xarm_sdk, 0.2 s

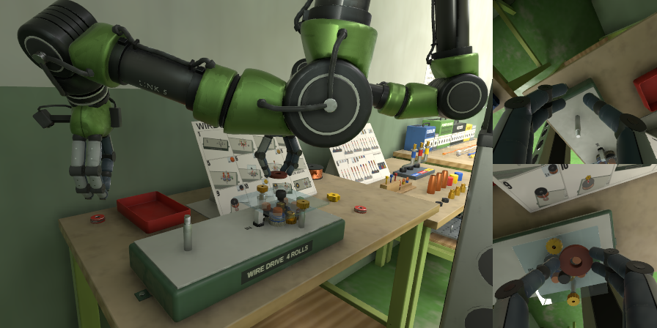R 330 -28 163, 0 -1 -100, -36 -93 1, 41, tips 0 -29 146, 12 28 146, -12 30 146. L 433 369 193, 0 0 -100, 67 -74 0, 22, tips 0 20 146, 12 -19 146, -12 -20 147. Base. Camera -65 609 360, 59 -77 -24, -79 -62 3
right.set_servo_cartesian([330.1, -28.4, 163.2, 179.6, -0.3, -21.0])
right.set_gripper_position(274)
right.move_thumb(0.0, -29.0, 145.6)
right.move_index(11.5, 27.6, 146.5)
right.move_middle(-11.5, 29.9, 146.4)
left.set_servo_cartesian([432.8, 369.5, 192.5, -179.9, 0.0, 42.1])
left.set_gripper_position(150)
left.move_thumb(0.0, 20.0, 145.6)
left.move_index(11.5, -19.1, 146.3)
left.move_middle(-11.5, -19.6, 146.9)
base.move(0.0, 0.0, 0.0)

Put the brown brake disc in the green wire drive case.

right.set_servo_cartesian([332.1, 43.2, 163.6, 180.0, 0.0, -19.0])
right.set_gripper_position(174)
right.move_thumb(0.0, -24.9, 144.8)
right.move_index(11.5, 25.2, 146.7)
right.move_middle(-11.5, 25.8, 146.7)
left.set_servo_cartesian([432.6, 369.8, 192.4, -179.9, 0.1, 42.1])
left.set_gripper_position(147)
left.move_thumb(0.0, 19.9, 145.6)
left.move_index(11.5, -18.8, 146.7)
left.move_middle(-11.5, -19.5, 146.9)
base.move(-0.2, 0.0, 0.0)
